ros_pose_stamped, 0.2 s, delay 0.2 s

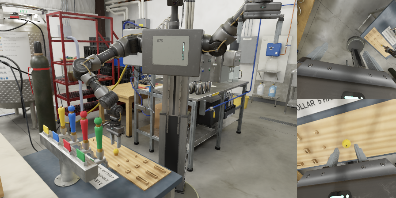R 363 -253 80, 0 0 -100, -43 -91 0, 47. L 493 397 671, 0 0 -100, 0 -100 0, 110. Base. Camera 1350 267 655, -92 -30 -26, -31 95 1
right_pose: {position: {x: 0.3633, y: -0.2534, z: 0.0797}, orientation: {x: 0.976, y: -0.218, z: -0.001, w: 0.000}}
right_gripper: {position: 0.0473}
left_pose: {position: {x: 0.4931, y: 0.3967, z: 0.6712}, orientation: {x: 1.000, y: 0.000, z: 0.000, w: 0.000}}
left_gripper: {position: 0.1100}
base: {forward: 0.0000, left: 0.0000, turn_left: 0.000}

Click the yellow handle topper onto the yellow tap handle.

right_pose: {position: {x: 0.3633, y: -0.2534, z: 0.0719}, orientation: {x: 0.976, y: -0.218, z: 0.000, w: -0.001}}
left_pose: {position: {x: 0.4932, y: 0.3969, z: 0.6710}, orientation: {x: 1.000, y: 0.000, z: 0.000, w: 0.000}}
base: {forward: 0.0001, left: 0.0000, turn_left: 0.000}
